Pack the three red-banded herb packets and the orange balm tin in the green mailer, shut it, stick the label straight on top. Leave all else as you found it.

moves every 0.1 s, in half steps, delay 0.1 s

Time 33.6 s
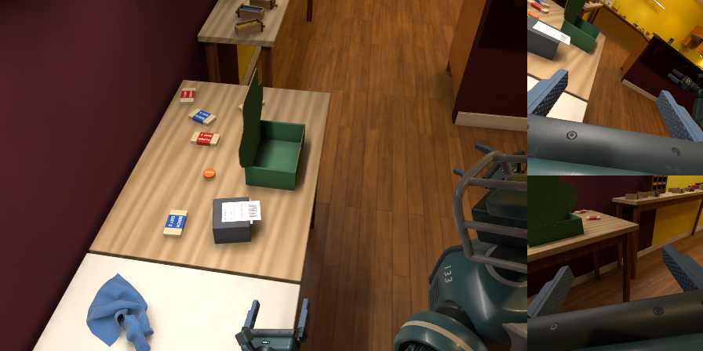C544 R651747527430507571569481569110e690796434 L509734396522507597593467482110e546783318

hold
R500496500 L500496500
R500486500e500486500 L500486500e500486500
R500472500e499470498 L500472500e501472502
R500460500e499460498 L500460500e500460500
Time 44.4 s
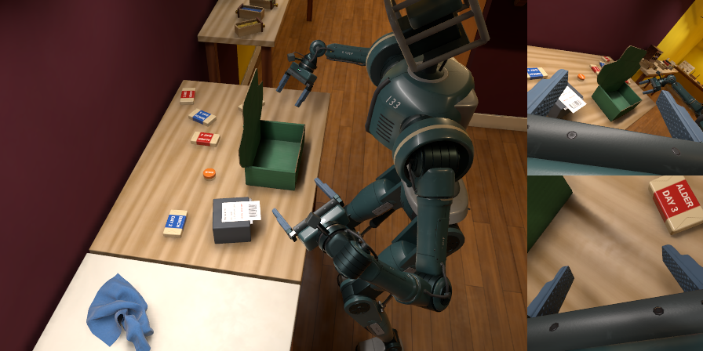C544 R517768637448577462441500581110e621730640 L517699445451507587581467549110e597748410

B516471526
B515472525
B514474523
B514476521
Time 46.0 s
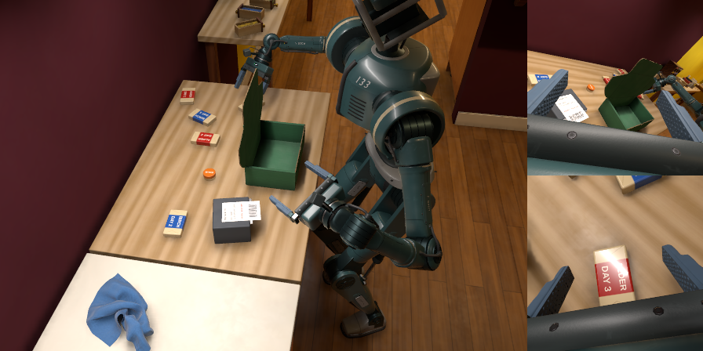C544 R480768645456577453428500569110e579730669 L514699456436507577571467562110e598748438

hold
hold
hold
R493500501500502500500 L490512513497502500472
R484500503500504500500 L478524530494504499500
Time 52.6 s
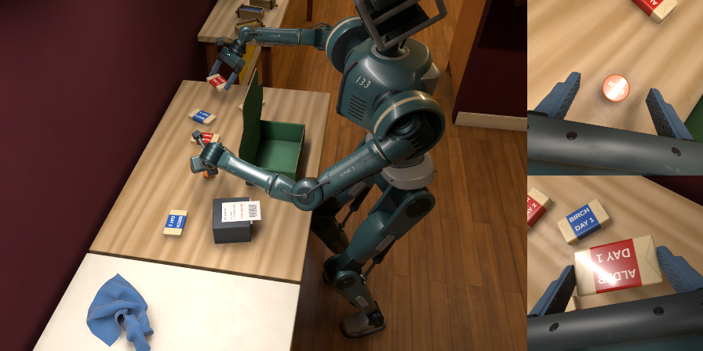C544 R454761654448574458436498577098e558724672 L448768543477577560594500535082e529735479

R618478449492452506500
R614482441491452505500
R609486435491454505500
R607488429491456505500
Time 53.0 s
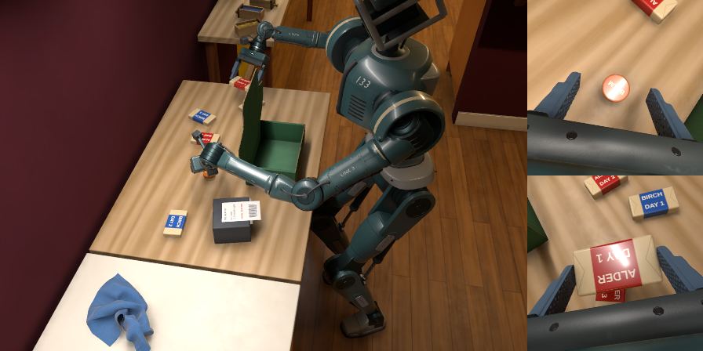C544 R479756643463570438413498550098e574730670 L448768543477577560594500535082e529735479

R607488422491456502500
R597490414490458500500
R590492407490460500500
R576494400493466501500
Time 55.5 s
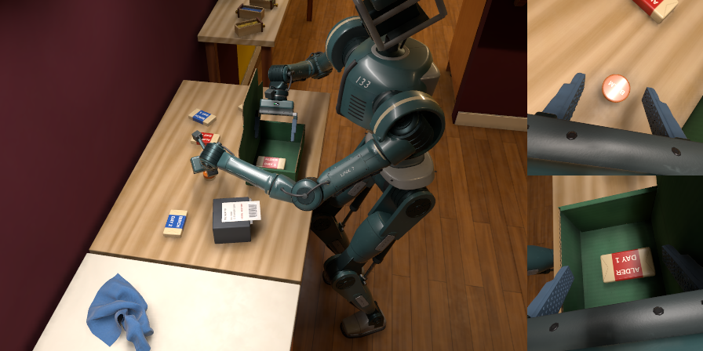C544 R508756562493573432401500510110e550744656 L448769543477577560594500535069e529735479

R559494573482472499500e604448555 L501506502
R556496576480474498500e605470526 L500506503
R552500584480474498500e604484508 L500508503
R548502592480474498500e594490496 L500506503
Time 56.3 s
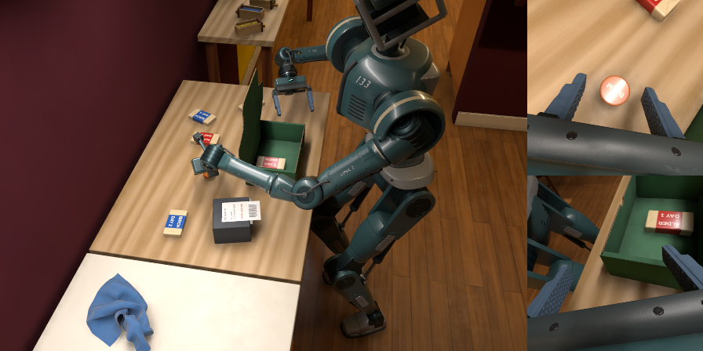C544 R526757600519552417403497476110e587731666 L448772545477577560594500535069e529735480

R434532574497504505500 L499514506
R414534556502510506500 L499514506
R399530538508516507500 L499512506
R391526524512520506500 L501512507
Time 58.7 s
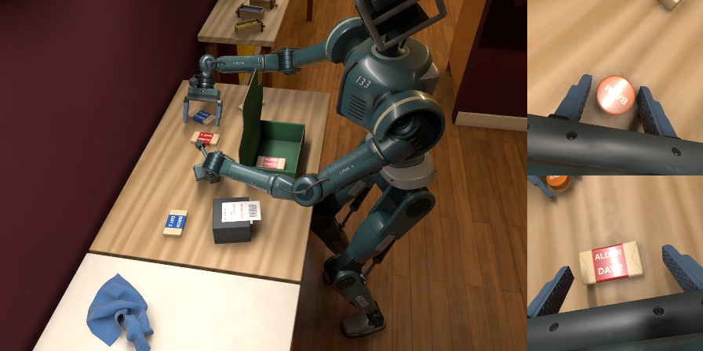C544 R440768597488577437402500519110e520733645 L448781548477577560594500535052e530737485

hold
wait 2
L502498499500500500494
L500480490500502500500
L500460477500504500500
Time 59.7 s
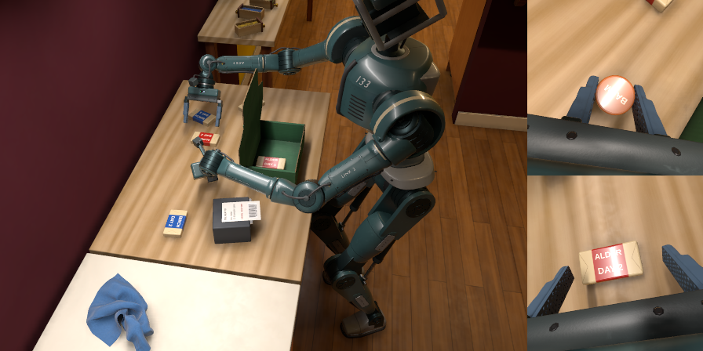C544 R440768597488577437402500519110e520733645 L449770538480576562595501531041e530735475

L562448409503512497500
L582456421503514500500
L604468444503518500500
L621476472503520500500
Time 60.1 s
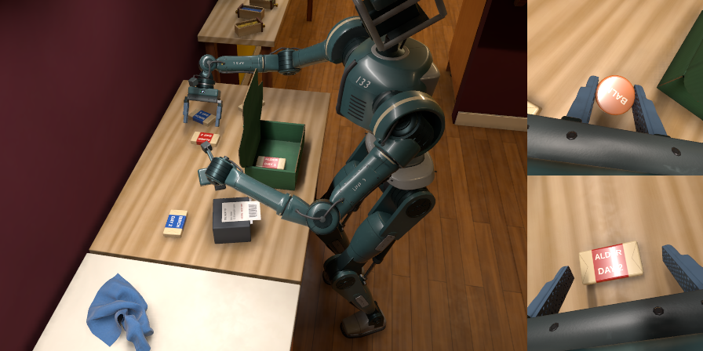C544 R440768597488577437402500519110e520733645 L462758518484575564597501523041e539737457

L624486508500520500500e564526459
L621494539500520500500e553526480
L611498565500518500500e534524498
L599498585500518500500e515524516
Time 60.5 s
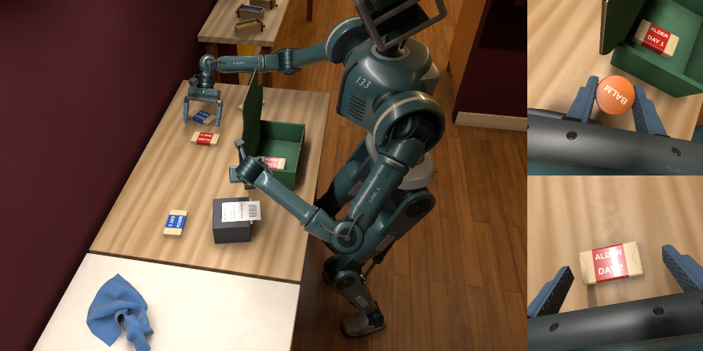C544 R440768597488577437402500519110e520733645 L488754518492575566600502510041e552742447

L584498601499516498500
L568496612499514498500
L551496618500514500500
L537496622500512500500
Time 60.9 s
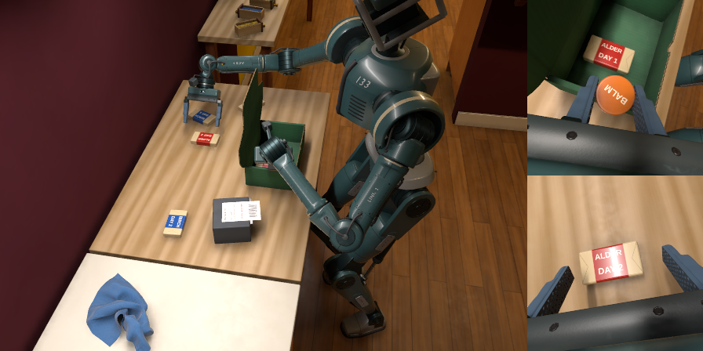C544 R440768597488577437402500519110e520733645 L506754539500576565600501498041e552746454

L524496625499510498500e454508596
L512496626499508498500e453502605
L499500617498508501500e458492598
L490506606498508501500e466486589
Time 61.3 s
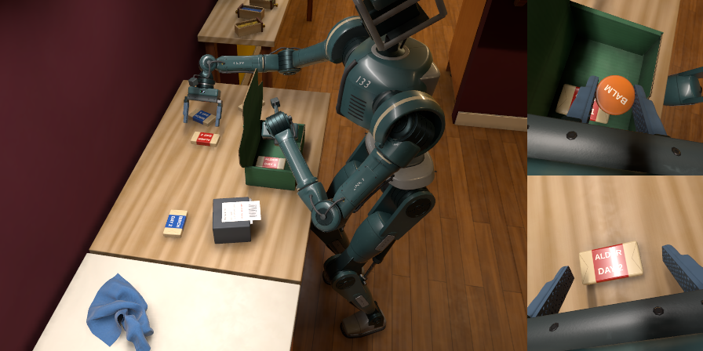C544 R440768597488577437402500519110e520733645 L512754566506576564599500490041e542748473

L490512580500508500500
L493518549502506499500
L496514521
L499506506
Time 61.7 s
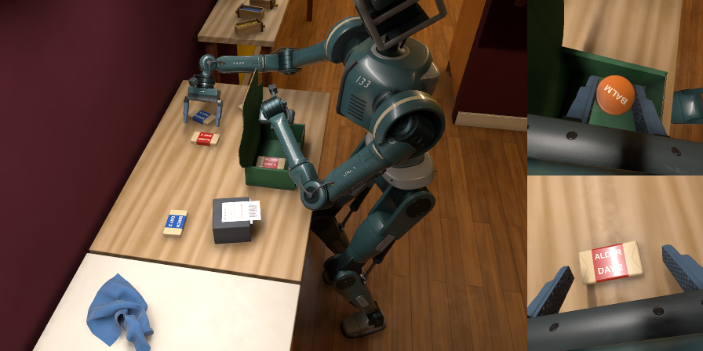C544 R440768597488577437402500519110e520733645 L510756583510577563599500484041e537746488

hold
hold
R507514487 L499514498500502500500
R514528473500502500500 L499532498
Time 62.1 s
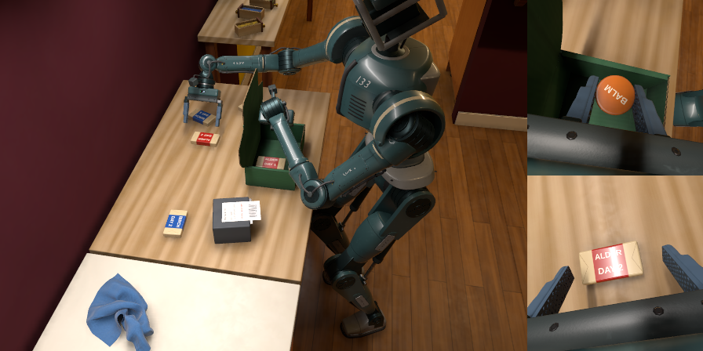C544 R440768597488577437402500519110e520733645 L510757584510576564599500484041e537746489

R514536476 L497554497
R509534485 L499568496
R505534493 L499572496
R502530499 L500568497
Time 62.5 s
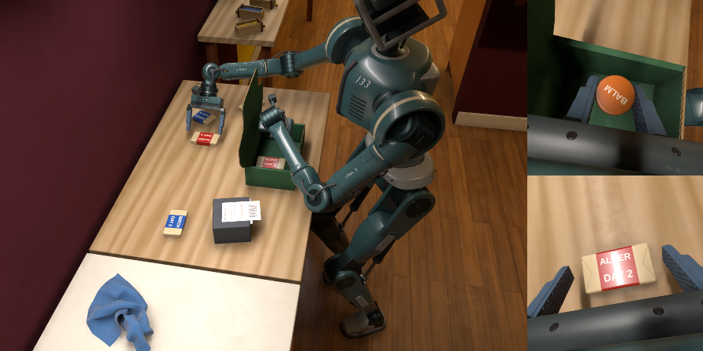C544 R442775593487577437402500520110e522736645 L510767584511577563599500483041e540749487

R500530500 L500552500e521518501
R500526500 L500534500
R500516500 L500516500
hold
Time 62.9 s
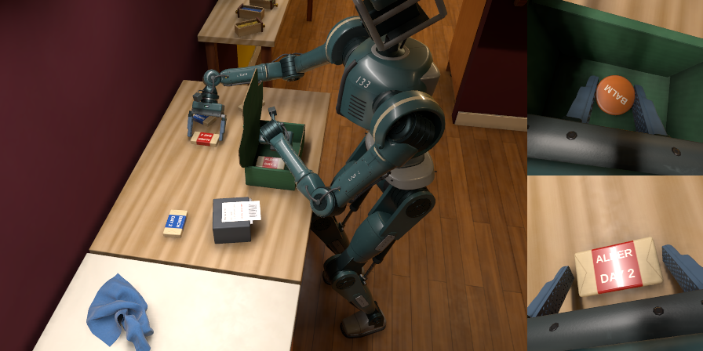C544 R442781592487577437402500520110e523738643 L510779583511576564598500483041e544752487

R500500500
hold
R500500500500500500485 L500500500500500500540
L500502500500500500540
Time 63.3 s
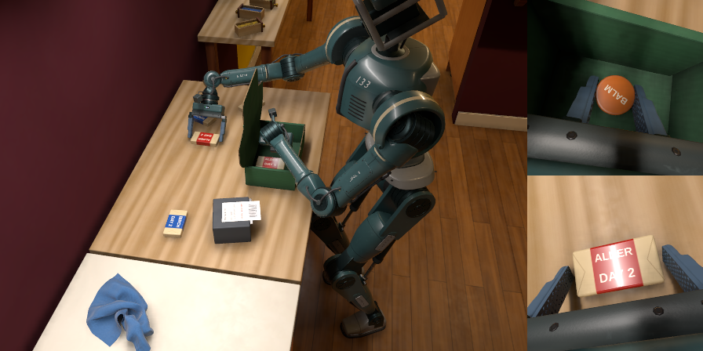C544 R442782592487577437402500520110e523738643 L510780583511577563599500483041e544752487

L500502500500500500537
hold
R500500500
hold
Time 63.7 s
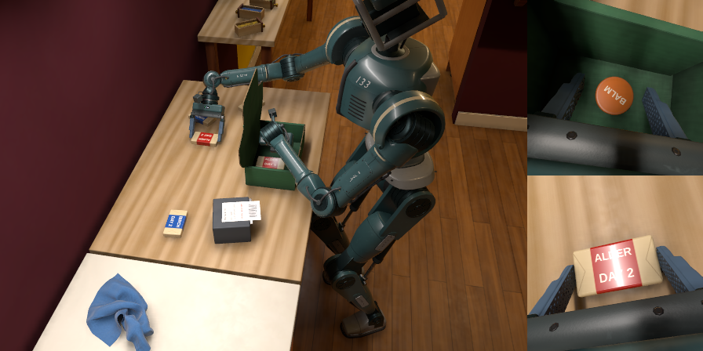C544 R442782592487577437402500520097e523738643 L510780583511577563599500483077e544752487

hold
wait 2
R502480506 L499490498
R508456517502500499500 L499480498
R519434533 L500472500
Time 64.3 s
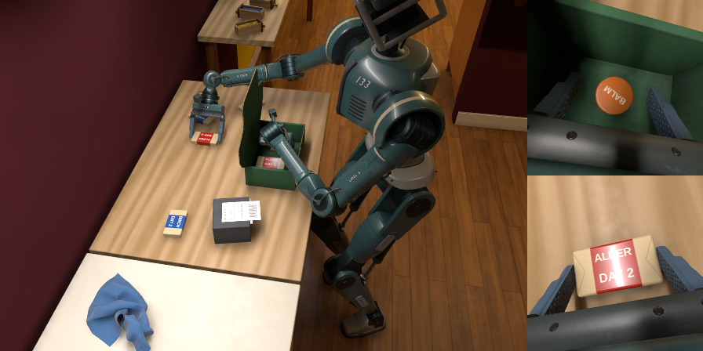C544 R443780593487577437402500520097e523738644 L510779583511576563599500483082e544752487

R532426549503498500500 L502466499
R543428563e534472555 L500456497
R554434567503496497500 L501450494498498501500
R564442569502494499500 L502444493
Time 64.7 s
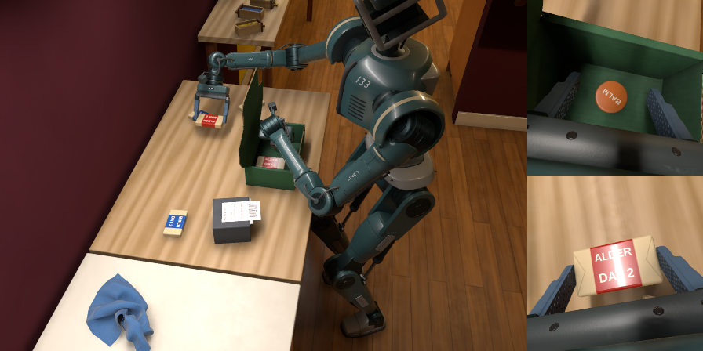C544 R449766603488578439402499519097e528732654 L510772583511577563599500483082e542750486

R570450567500492500500 L502444490497498500500
R577456564498490501500 L503444487497496500500
R583460559497488500500e574454553 L503446482497496500500e487488497
R587468551494488499500e576484534 L504452476497496500500
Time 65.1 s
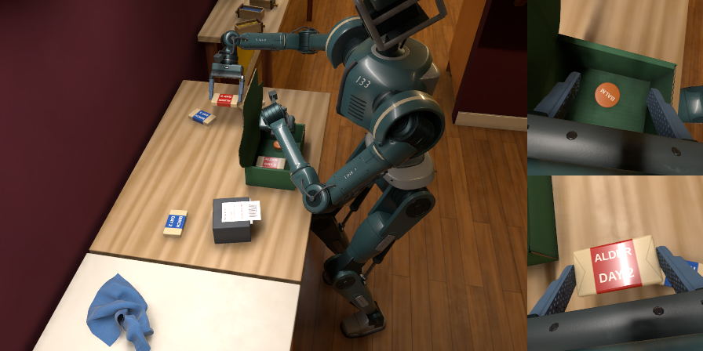C544 R464754617491578439401499514097e541722668 L510759581509578562599501485082e538747485

R588478542494488499500e575510517 L504456473496496501500
R599486533494486499500e582522506 L504460466494494499500
R608490523493484501500e587532497 L505464458494494499500
R609498505490486500500 L504472451494494499500
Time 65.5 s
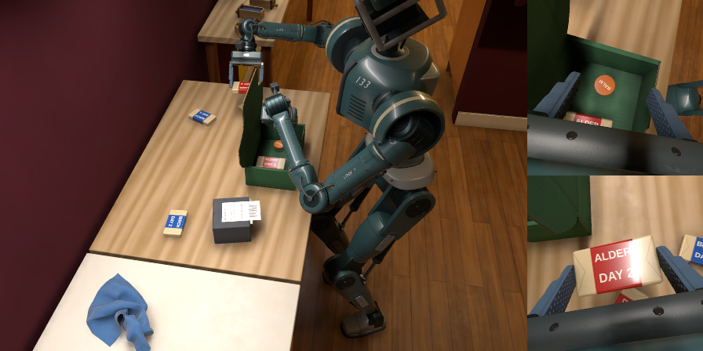C544 R483748627496576435400499505097e558722673 L511749575506579560599500489082e536744483

R608506485489486499500 L500482446496494501500
R597514458492490499500 L499490444496496501500
R584518432493492498500 L496498441
R562518414494496499500 L495506443
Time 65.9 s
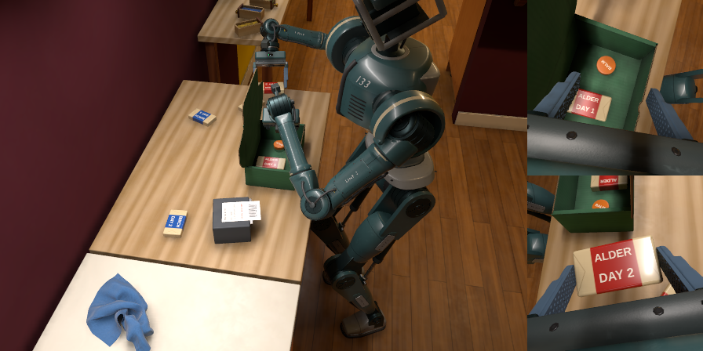C544 R506749624502572431400498495097e576732668 L512745563503581558600500493082e536743475

R542516402496502498500 L493510444
R523514394499506498500 L494514445500502500500e524508460
R507512391500508500500 L493518447502504499500e528508462
R495508391502510499500 L490520449504506499500e528506462
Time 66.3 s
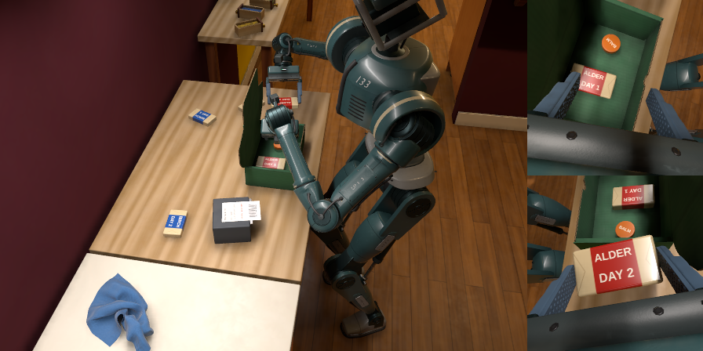C544 R516752603502571429400499496097e583737663 L510747551503582558600501493082e541743465

R486506393503512500500 L488522450506508501500e530504461
R477504392504514499500 L490524452507508499500e531506465
R470502393504516499500e397526478 L491524453507508499500
R464502398507518499500e394542452 L490518459507508499500
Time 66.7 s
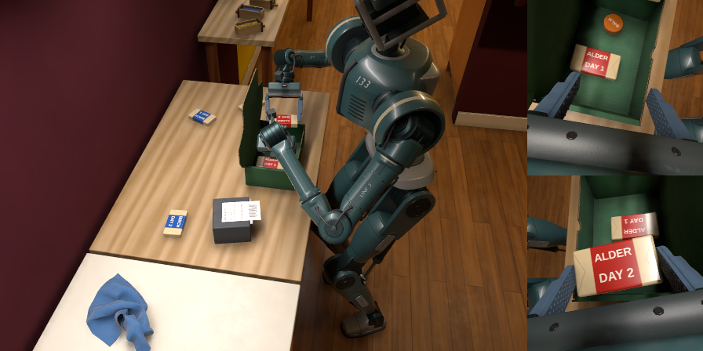C544 R514754580497572431400500504097e570740663 L508751540507579560599501488082e547745457

R462504402507518499500e398552428 L491514466506506498500
R467506421506514501500 L494508474
R476510445504508499500 L496504483502502499500
R486508470502504499500 L498500491
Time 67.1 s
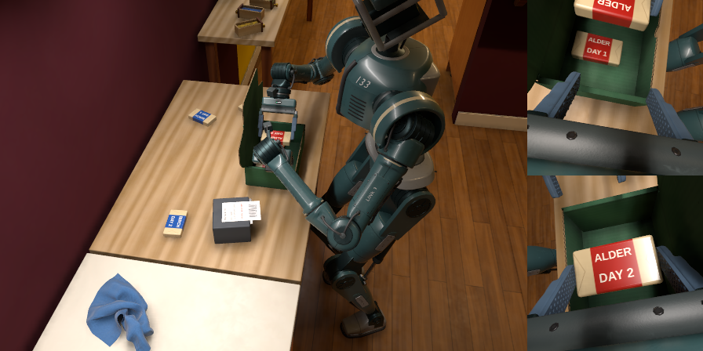C544 R507755560490576436401500515097e550749650 L506755532511577563599500483082e551745452

L499500496
hold
hold
R501520502
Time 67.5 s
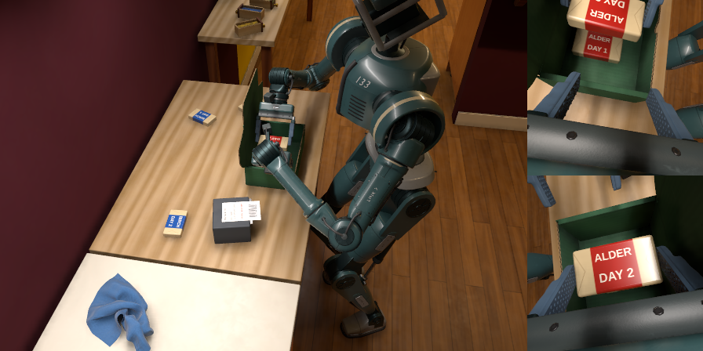C544 R506756556489577437401500517097e547751646 L506754531511576563598500483082e552745451

R503544503
R505566503
R505576503
R504566502
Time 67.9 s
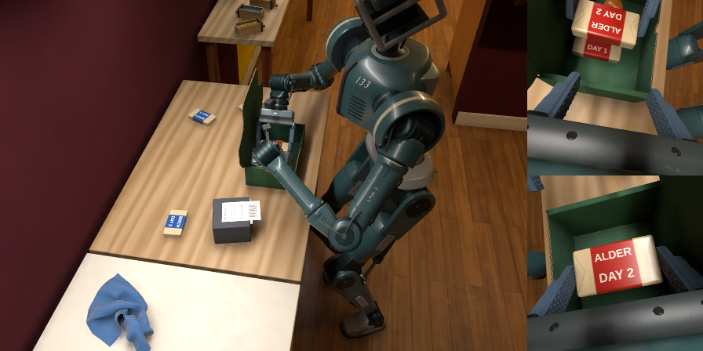C544 R506764556489576436401500517097e552751648 L506754531511577563598500483082e552745451

R503548503
R501524502
hold
hold
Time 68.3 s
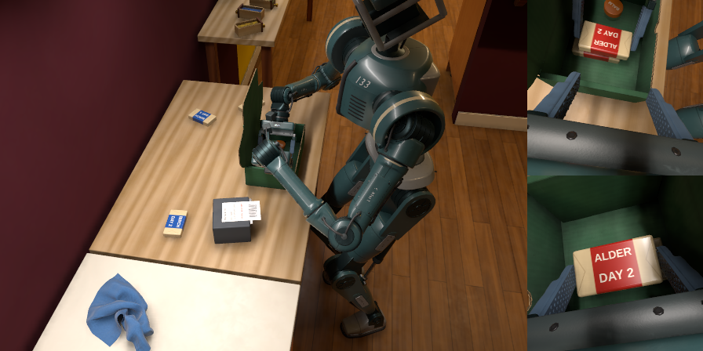C544 R507775557489576436401500517097e558752649 L506754531511577563598500483082e552745451

hold
hold
hold
R499498498
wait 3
R500500500500500500513
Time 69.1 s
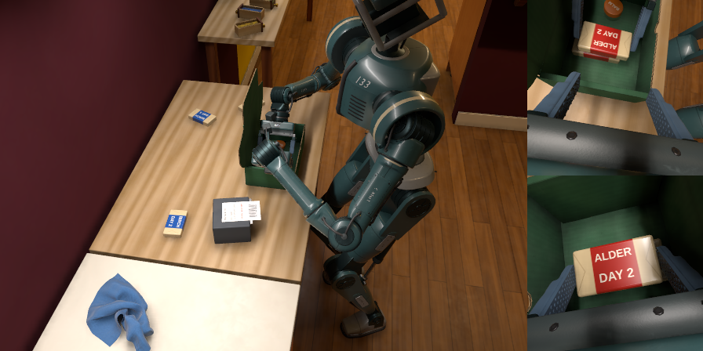C544 R507775557489576436401500517097e557752649 L506754531511577563598500483082e552745451

R500502500
hold
R500498500
R500478500
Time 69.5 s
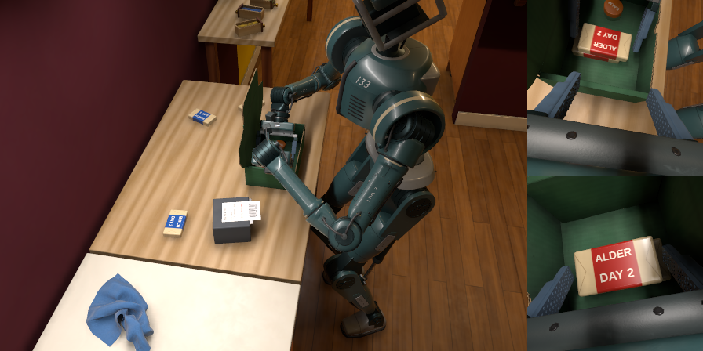C544 R507775557489576436401500517110e557752649 L506754531511577563598500483082e552745451

R500456500
R503442503e478496498
R509436508496496498500e481490505
R531442532487488490500e513470538
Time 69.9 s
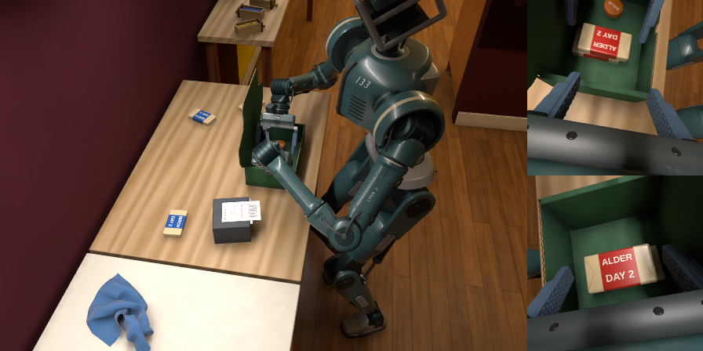C544 R507765557490576436401500516110e554751649 L506755531511577563598500483082e552745451

R549450561477484485500e554448570
R556460588475486482500e590434579
R549470605476492480500e609440559
R533480615481500482500e616458530
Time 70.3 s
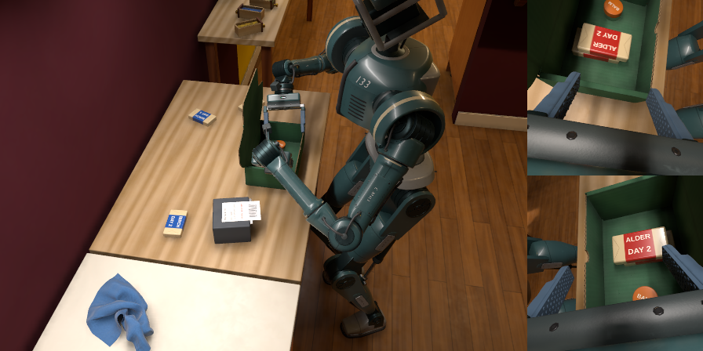C544 R517755572504566425401513506110e564742661 L506754531511576563598500483082e552745451

R518488621484508487500e606476504
R501496625491516492500e589486490
R485500625496524495500
R468504623503530500500
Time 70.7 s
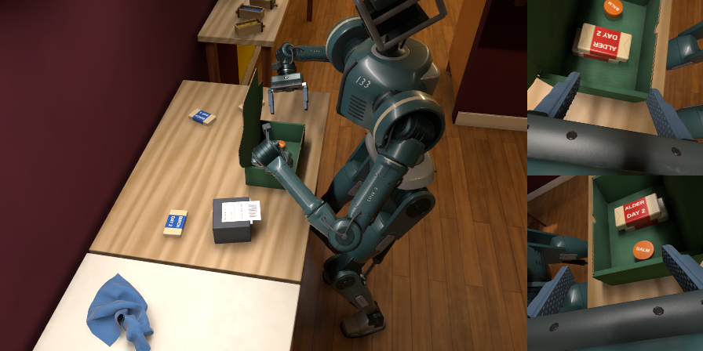C544 R519752598503558418403522512110e587735663 L506754531511576563598500483082e552745451

R454508622507536505500
R437512620512540506500
R425516614518544506500
R413522606523544507500
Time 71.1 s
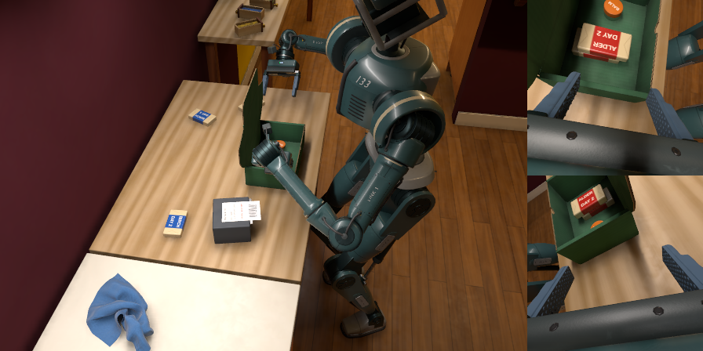C544 R508753623479562424409517539110e593735662 L506754531511576563599500483082e552745451

R405530599528544506500
R407542583528538503500
R415550566527530501500
R440550543518520501500
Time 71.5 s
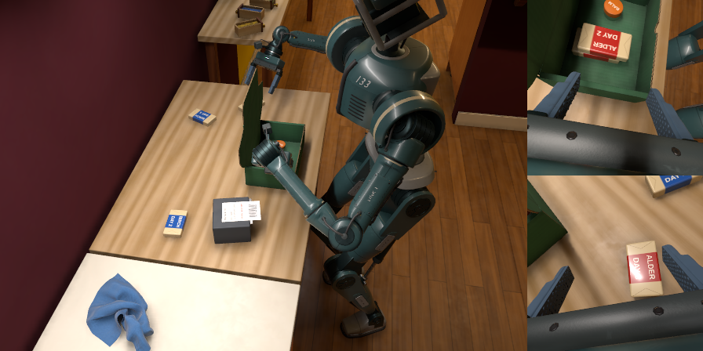C544 R489760642458573446424505565110e587733665 L506755531511577563599500483082e552745451

R467544526510510500500
R487528513
R497512505503502500500
hold
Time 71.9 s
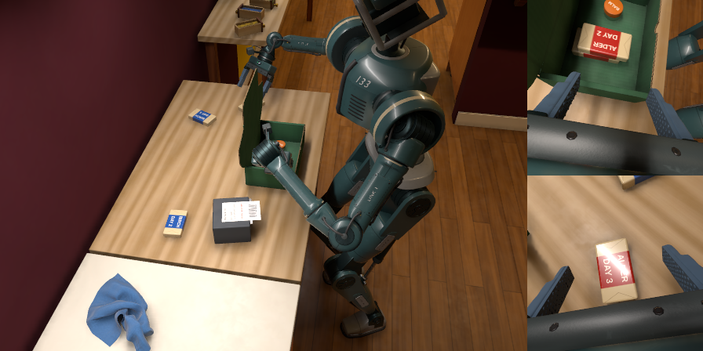C544 R482767647455576453428500570110e581733666 L506754531511577563598500483082e552745451

hold
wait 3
R500502500
hold
hold
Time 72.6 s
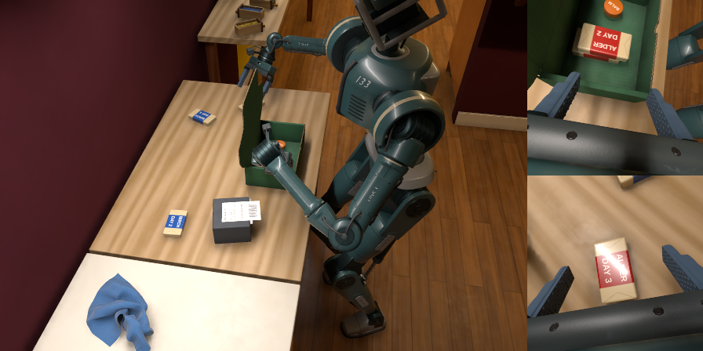C544 R482768647455577454429500570110e582733666 L506754531511577563598500483082e552745451

hold
R501514494500500500472
R504530489
R504546489
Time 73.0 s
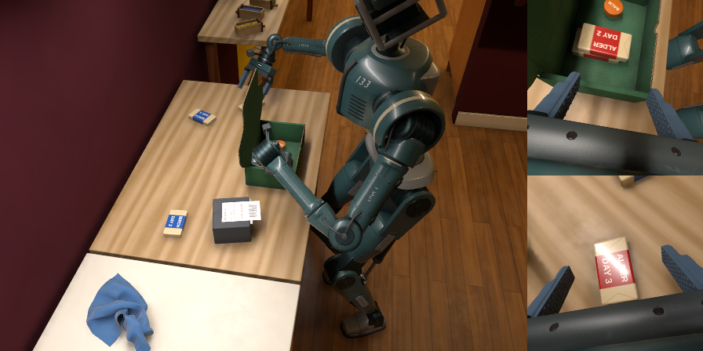C544 R482770646455577454429500570104e582733666 L506754531511577563598500483082e552745451

R504554492
R502550496
R502536499
R500518500
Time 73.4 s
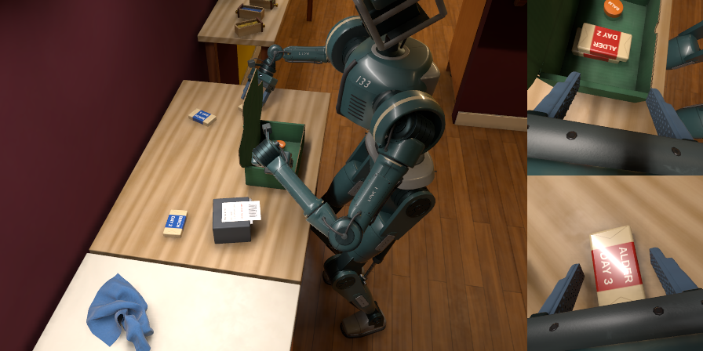C544 R483780645455576454429500570082e583736664 L506754531511577563598500483082e552745451

hold
hold
R500502500500500500470 L497498493501498502500
L493496482503498500500
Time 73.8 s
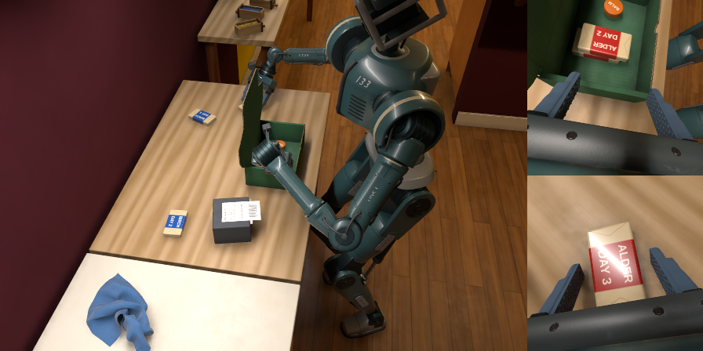C544 R483782645455576454429500570082e583737663 L506754531511576563599500483082e552745451

L489494473507498499500
L484492464510496500500
L479490455512492498500
L476488445514490499500
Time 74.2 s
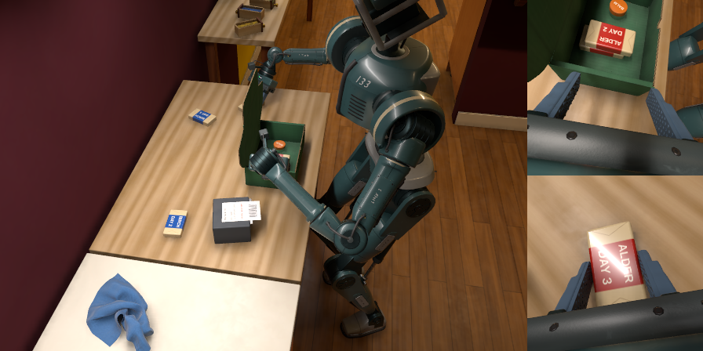C544 R483782645455576454429500570055e583737663 L503753524509573568599501486082e554744448

L474486442517490499500
R502496499 L471486439519490498500
R504478499500496500500 L470486437520488499500
R512456496501492502500 L471486436520488499500
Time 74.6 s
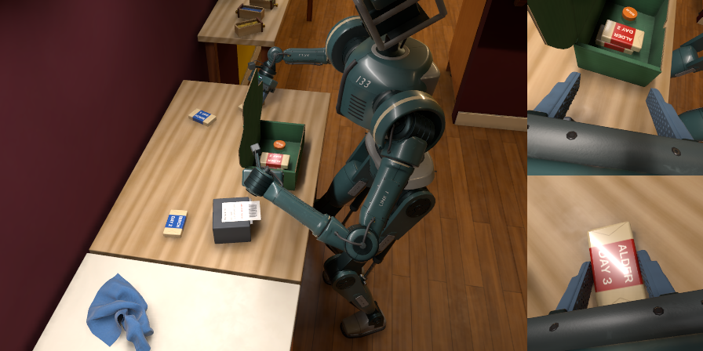C544 R483781645455576454429500570054e583737663 L497750511505563577600501493082e560743443

R531432485502480506500 L471484436520488499500
R553420473502468509500 L471484436518488501500e514502492
R570420453497458513500 L470484434520486502500
R581428435493450513500 L469484435521486501500
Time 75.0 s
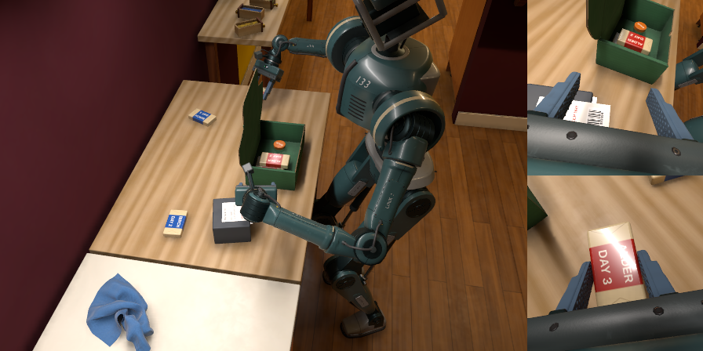C544 R492766640460575447417495556054e587733665 L491746497497551586600502503082e564742439

R580440418487448513500 L470486437520488502500
R576450403482448509500 L470486434520488502500
R567462389478452505500 L472484433520486502500
R555474381479458499500 L470482434520486502500
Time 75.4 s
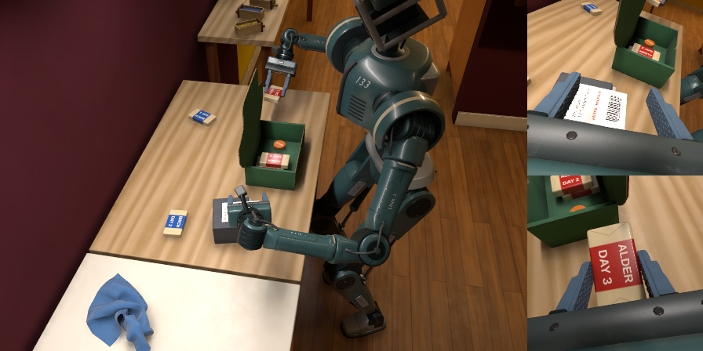C544 R508754622477566428403491523054e594733662 L485743483488537592599502512082e565742438

R539482376482466497500 L471482436520486502500
R526488373487472493500 L473482435518486503500
R511496373492482491500 L473484435518486503500
R499502378500492490500 L473484435518488503500
